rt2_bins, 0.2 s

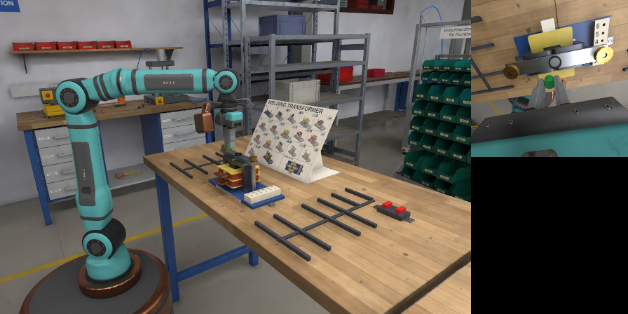R 382 -439 170, -1 0 -100, -21 -98 0, 19. Base. Camera -443 -1233 495, 70 65 -31, 67 -74 -3

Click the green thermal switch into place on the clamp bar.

0 135 120 121 128 128 128 255 128 128 128
